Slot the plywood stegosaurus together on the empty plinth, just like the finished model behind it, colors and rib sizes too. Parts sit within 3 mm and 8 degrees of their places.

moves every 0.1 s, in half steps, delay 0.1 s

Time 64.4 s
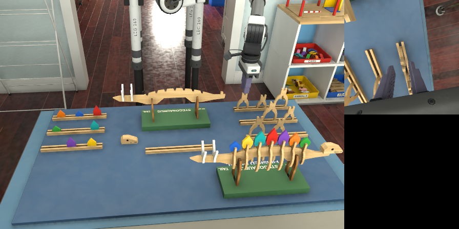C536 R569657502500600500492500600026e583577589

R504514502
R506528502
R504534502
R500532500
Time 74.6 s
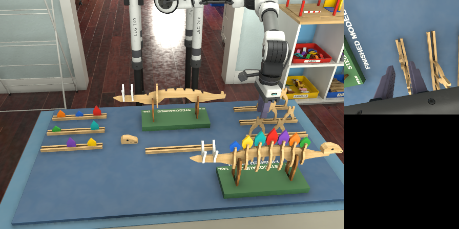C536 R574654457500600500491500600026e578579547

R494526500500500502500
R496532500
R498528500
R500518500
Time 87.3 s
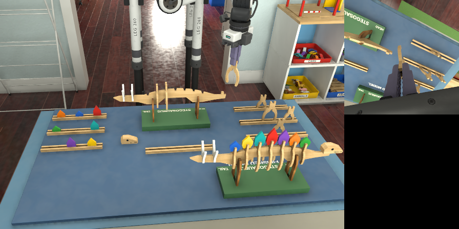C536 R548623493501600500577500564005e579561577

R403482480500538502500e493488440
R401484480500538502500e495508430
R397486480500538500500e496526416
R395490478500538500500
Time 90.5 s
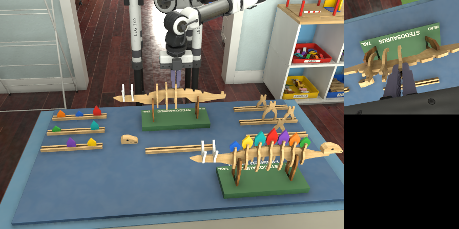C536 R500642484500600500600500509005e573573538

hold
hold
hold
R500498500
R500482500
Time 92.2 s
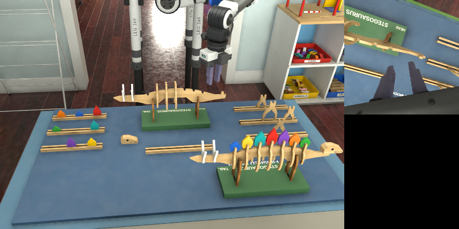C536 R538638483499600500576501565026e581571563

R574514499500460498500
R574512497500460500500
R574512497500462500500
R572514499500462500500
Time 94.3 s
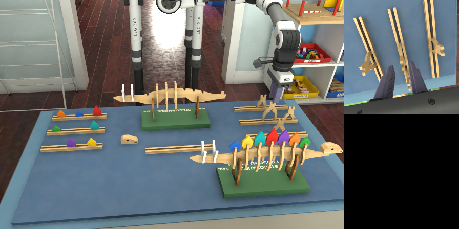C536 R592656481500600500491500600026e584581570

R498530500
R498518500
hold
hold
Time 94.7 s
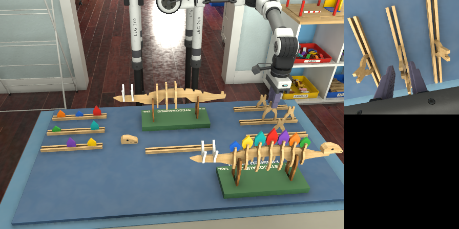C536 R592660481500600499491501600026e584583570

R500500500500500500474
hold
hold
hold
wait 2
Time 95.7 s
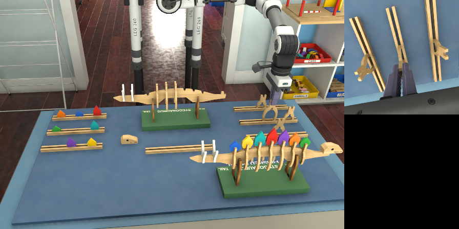C536 R592656481500600499494501600005e584581571

R476414499500530500500
R462414500500536500500
R450424502500538500500
R438436503502540502500
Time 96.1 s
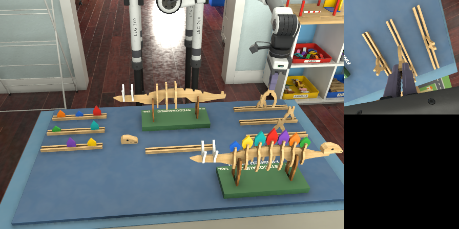C536 R584638482500600499518501598005e582572573

R432446503502540502500
R430456501500538500500
R428464501500538500500
R426470501500540500500
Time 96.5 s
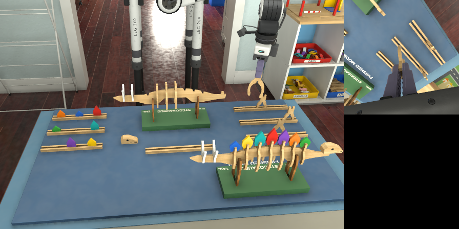C536 R569628482500600499546500589005e581567573

R426472503500540500500
R424476503500538502500
R422480503502538502500
R422482503502540500500
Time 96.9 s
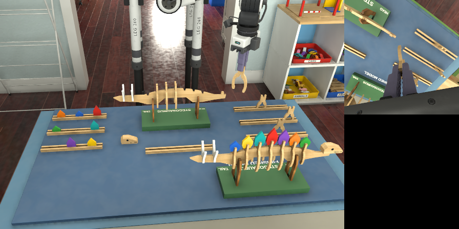C536 R553623483500600500569500572005e580565570

R422482503500540500500
R420484503500538500500
R420486503500538500500
R418488503500538500500e490490464
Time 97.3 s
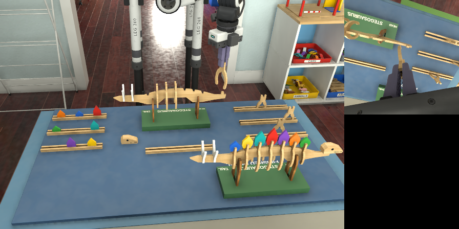C536 R536620484501600500587499549005e579563564

R414490502500540502500e488490459
R408494502500540502500
R408500502500538500500
R420516503500532500500
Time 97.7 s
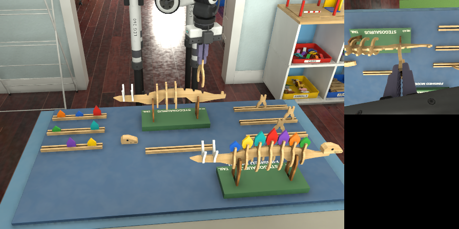C536 R518619484501600499597500523005e576561554

R438532503500526500500
R464552502500518502500
R486566501500510502500
R498564500
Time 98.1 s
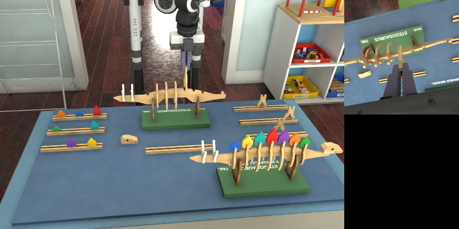C536 R509629485500600500600500509005e575566547

R500550500
R500528500
hold
hold
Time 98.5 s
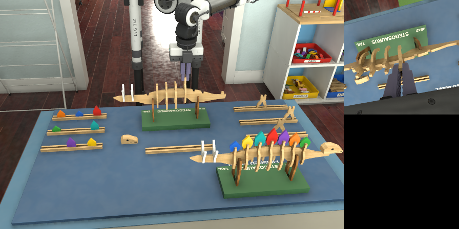C536 R509636485500600499600500508005e576570546

hold
R500508502
R500516502
R500520500
R500520500
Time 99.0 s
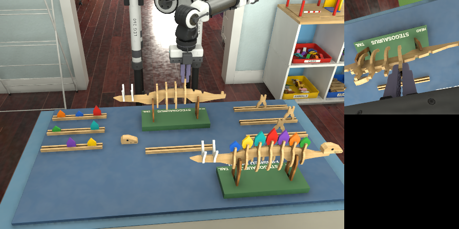C536 R509638485500600499600500509005e576571546

R500520500
R500518502
R500518502
R500514500
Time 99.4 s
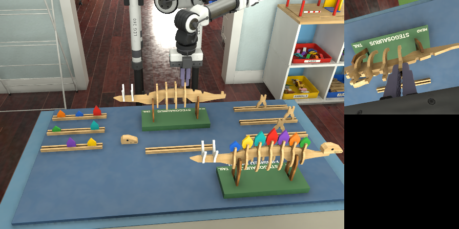C536 R509642485500600499600500509005e576572545

R500510500
R500506502
hold
hold
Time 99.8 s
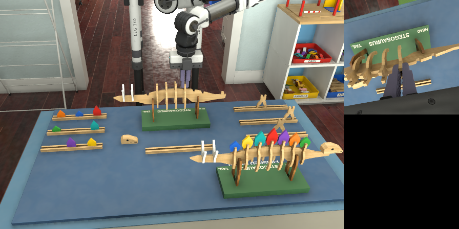C536 R509643485500600499600500509005e576573545

R500504500502500500500
hold
hold
R500502500
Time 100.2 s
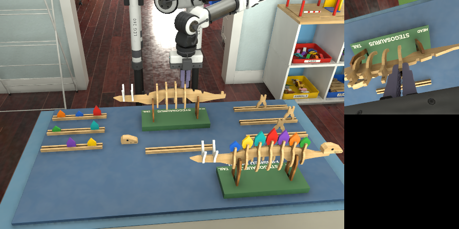C536 R509643485500600500600500508005e576573545

R500502500500500500510
hold
hold
hold
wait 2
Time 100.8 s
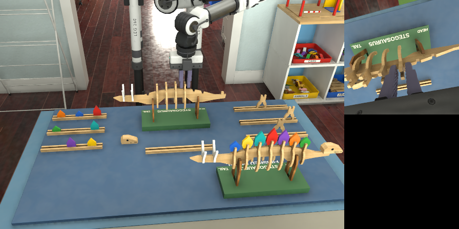C536 R509643485500600500600500508015e576573545

R500496502
R500480500
R502464498500498500500
R516462495500492500500
R536474490500484500511
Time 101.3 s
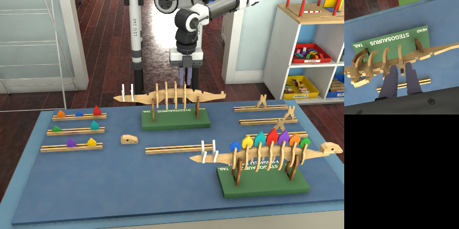C536 R509638485500600499600500510015e576570547

R561488483500472500500
R575500477500464500500
R581506475500462500500
R579510475500462500500
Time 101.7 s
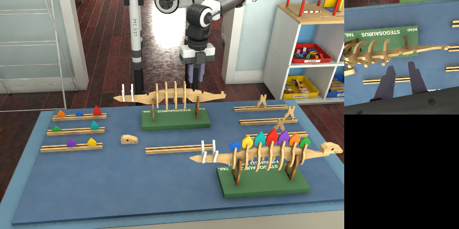C536 R522636481500600500595500530026e578570553

R577512477500462500500
R575514477500460500500
R571514479500460498500
R569514479500462498500
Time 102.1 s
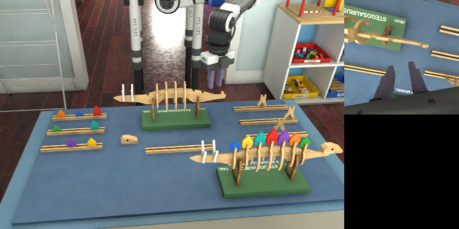C536 R538638476499600500583501556026e580572557

R569516479500462498500
R569516479500462500500
R569516481500462500500
R569516481500460500500
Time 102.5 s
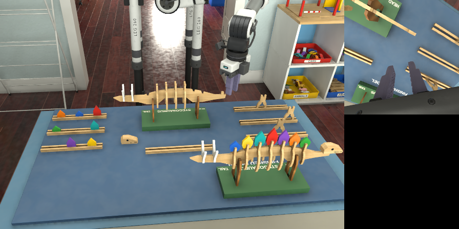C536 R553641471500600500564500577026e580574557

R569516479500460498500
R567518479500462498500
R569518479500462498500
R571520479498462500500
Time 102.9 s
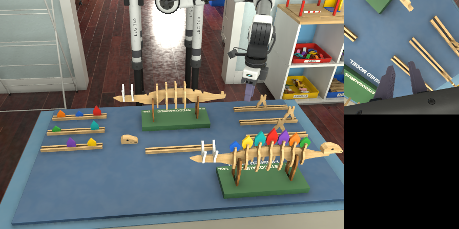C536 R567645467500600500539500592026e580576556

R573522479498462500500
R575524477500462498500
R575528477500462498500
R573534477500462498500
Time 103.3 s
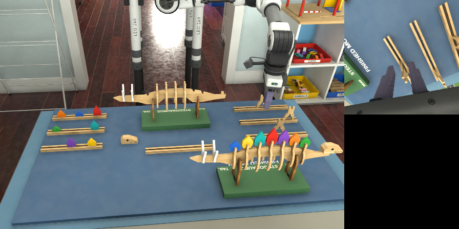C536 R583650462500600500512500599026e580580551

R559534482500470498500
R536532490500480498500
R518520495498490500500
hold
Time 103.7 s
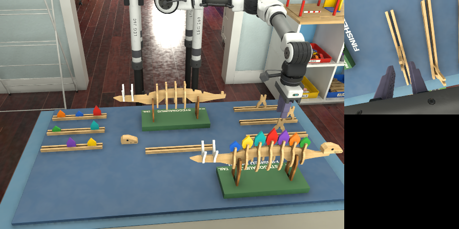C536 R594657459500600501492499600026e579585547

hold
R498498500500500498500
hold
hold
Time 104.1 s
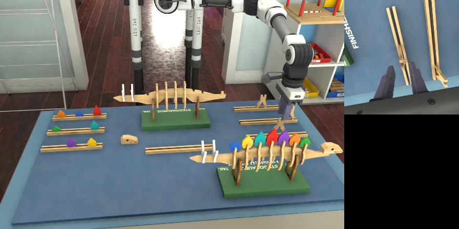C536 R594657459500600500491500600026e579585547

R500516500
R498530500500500502500
R498534500
R500528500
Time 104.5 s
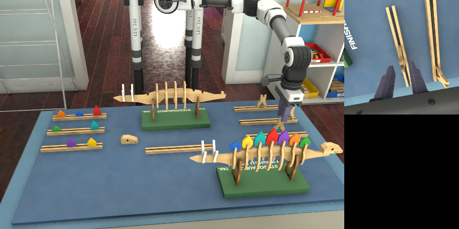C536 R594661459499600500491500600026e579587547

R500518500
hold
hold
R500498500498500500474
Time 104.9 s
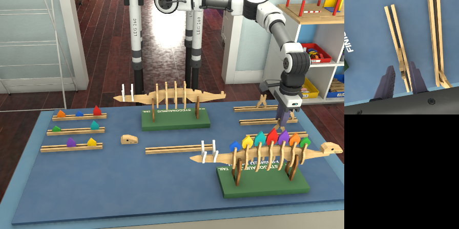C536 R594664459499600500491500600026e579588546

hold
hold
R500500500
hold
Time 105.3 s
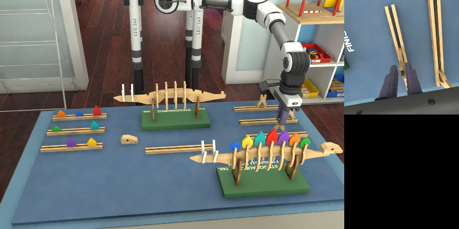C536 R594664459499600499491501600006e579588547

hold
R500498500
R500478500500502500500
R498456502500508500500
R482436505500520500500
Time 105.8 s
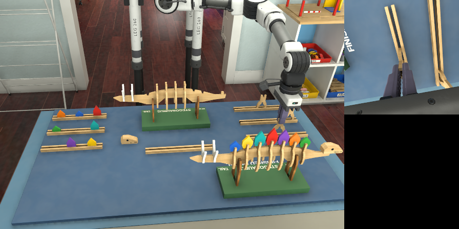C536 R594661459499600499492501600005e579586548

R466428511500530500500
R451432516502536500500
R443442522502538500500
R437454521500538500500
